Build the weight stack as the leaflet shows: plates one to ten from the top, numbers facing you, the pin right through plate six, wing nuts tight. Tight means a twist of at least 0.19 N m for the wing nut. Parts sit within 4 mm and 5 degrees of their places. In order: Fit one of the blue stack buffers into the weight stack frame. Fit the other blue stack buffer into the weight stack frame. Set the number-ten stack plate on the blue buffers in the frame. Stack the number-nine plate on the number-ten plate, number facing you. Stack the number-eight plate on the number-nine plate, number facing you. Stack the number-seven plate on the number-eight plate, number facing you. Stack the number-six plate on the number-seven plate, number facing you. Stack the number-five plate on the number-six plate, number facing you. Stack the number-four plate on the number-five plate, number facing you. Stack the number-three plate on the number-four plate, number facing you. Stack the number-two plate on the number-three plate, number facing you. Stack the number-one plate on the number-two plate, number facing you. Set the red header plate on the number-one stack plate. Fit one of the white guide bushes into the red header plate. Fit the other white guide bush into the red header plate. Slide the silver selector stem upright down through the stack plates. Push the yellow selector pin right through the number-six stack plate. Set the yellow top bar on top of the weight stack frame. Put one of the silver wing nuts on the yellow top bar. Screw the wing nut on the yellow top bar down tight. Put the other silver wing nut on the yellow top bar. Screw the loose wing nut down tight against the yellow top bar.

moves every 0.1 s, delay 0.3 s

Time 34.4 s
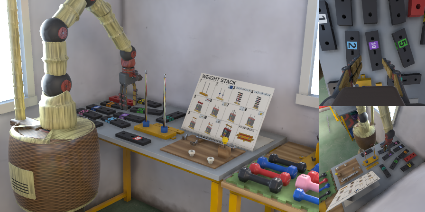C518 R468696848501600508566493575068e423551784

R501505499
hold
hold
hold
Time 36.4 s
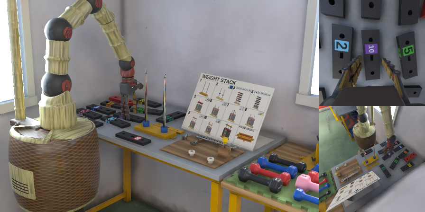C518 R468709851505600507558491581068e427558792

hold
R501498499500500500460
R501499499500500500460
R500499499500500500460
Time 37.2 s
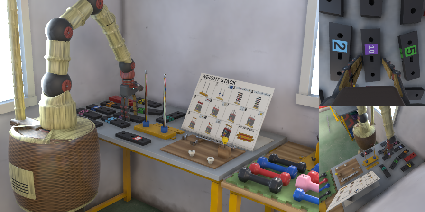C518 R468711851505600507558491581067e428559793

R500498498500500500490
R500498498500500500490
hold
R500497499
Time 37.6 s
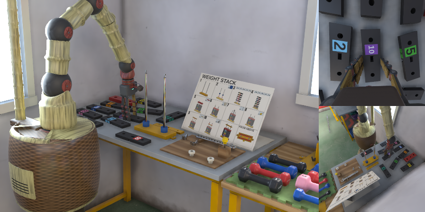C518 R468711851505600507558491581056e428559793

R500488499
R500475499
R502458499501500500500
R505444497
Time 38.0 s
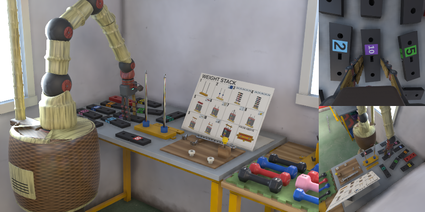C518 R468711851505600507558491581056e428559793

R513437491501501500500
R522434486501502500500
R527434482
R528433482500502500500
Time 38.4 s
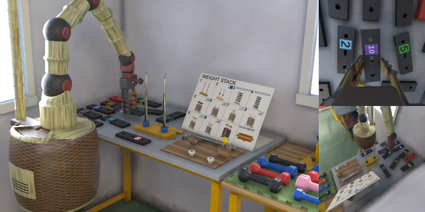C518 R469699850505600507558491581056e424552787

R527433482500503499500
R527433482500503499500
R526433482501503499500
R527432482501503500500
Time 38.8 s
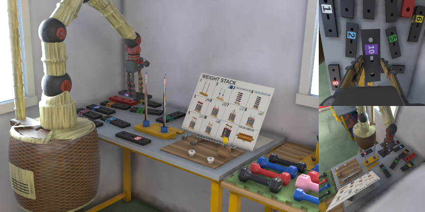C518 R478675843505600507560492580056e419544774

R527432482500504500500
R526435479500504499500
R524445467500503499500
R521455453501502499500
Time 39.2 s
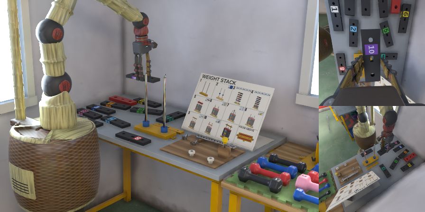C518 R488650836506600507563491577056e415538765

R517470440
R513480436500501499500
R509493443
R508500456
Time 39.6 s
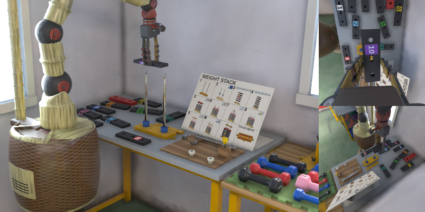C518 R497630824506600506566492575056e412535758

R505509474
R502513488
R499509497
hold
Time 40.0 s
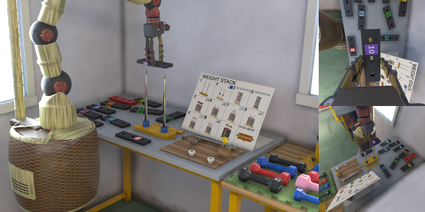C518 R502627801506600507566491574056e406533751

hold
hold
hold
hold
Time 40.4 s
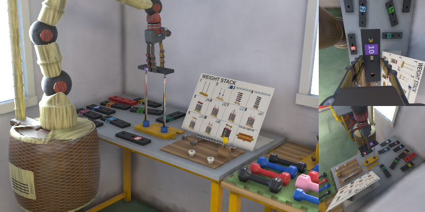C518 R502633798507600506566491574056e407534751

R498495500
R498495501
hold
hold
R498495499
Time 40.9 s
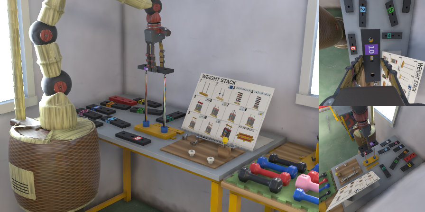C518 R502632798507600506566491574056e407534751

hold
R498498500
R498503501501501500500
R498508501
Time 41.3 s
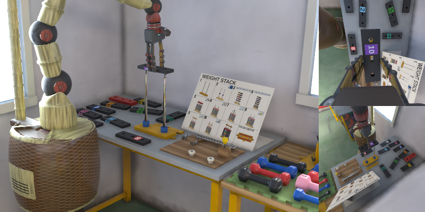C518 R502632799507600506566491574056e407534751

R498510501
R499511500
R499514500
R499524499
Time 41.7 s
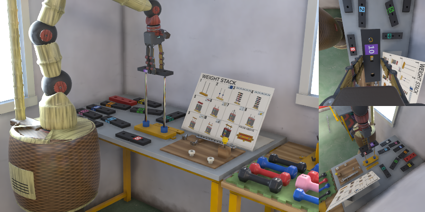C518 R502636799507600506567491573056e407534751

R498538499
R498548499
R499552500
R499554500
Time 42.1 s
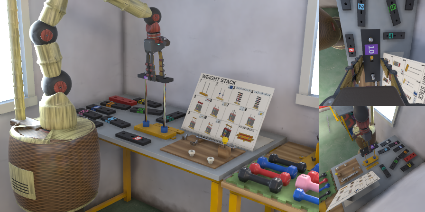C518 R502646799507600506567491574056e409535753

R499554499
R498554499
R498554499
R498550499
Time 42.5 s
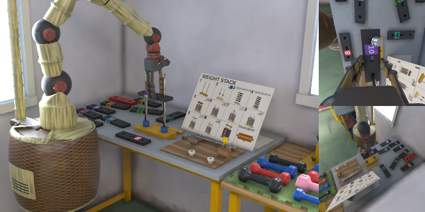C518 R502669799507600506567491574056e418539757

R499541499
R499528500501499500500
R499517500
R498507499
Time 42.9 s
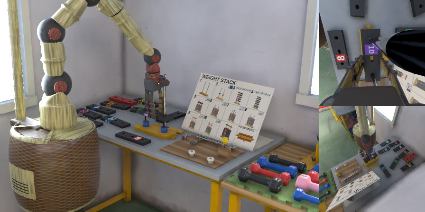C518 R502692799507600506567491573056e430546763

hold
hold
R499497500
hold
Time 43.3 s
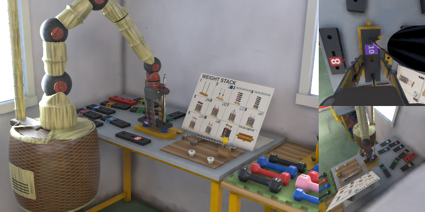C518 R502700799507600507567490574056e436551765

hold
R499499500500500500511
hold
hold
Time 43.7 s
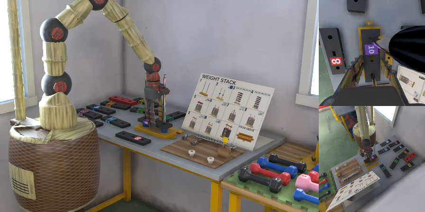C518 R502700799506600507567491574056e436551765

hold
hold
hold
R499498499
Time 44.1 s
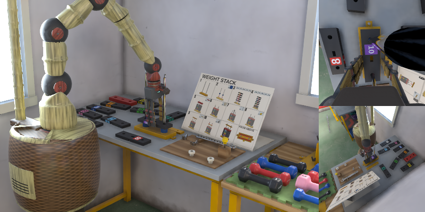C518 R502700799506600506567491574063e437551766

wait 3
R498488499
R497478497
R490474489
R480481479
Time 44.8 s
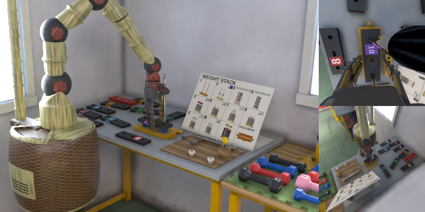C518 R502700799506600507567491574067e437551765

R470489469
R463495467
R458500481500501500500
R456501503
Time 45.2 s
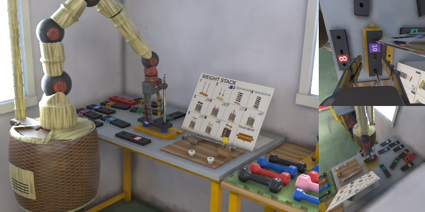C518 R498692795507600507567491574067e429546761

R454501526
R452501539
R451501546500501501500
R451501548
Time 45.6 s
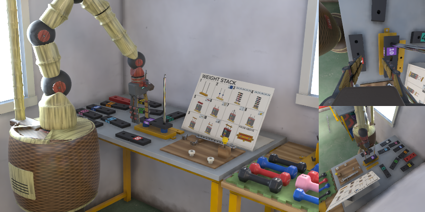C518 R482692788507599507567490573067e416542755

R453501549
R454501550
R455501551
R456501552
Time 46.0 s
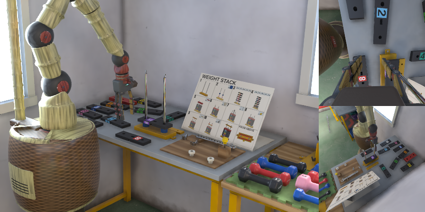C518 R463693805508600506568491573067e409541758

R456501552
R456501552
R456501552502500502500
R456502552502501502500
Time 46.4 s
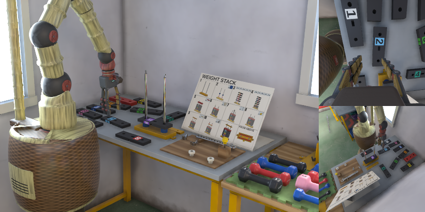C518 R445694825508600505568491573067e407542766

R457504552
R458507551501502501500
R463509545501502502500
R469511537501502502500
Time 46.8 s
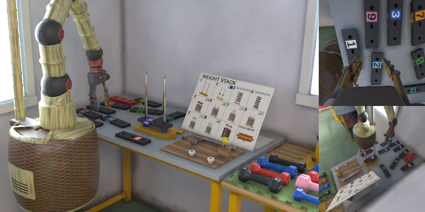C518 R428695846508600506569491572067e404545778

R481515523
R491517510502501501500
R498512502
hold
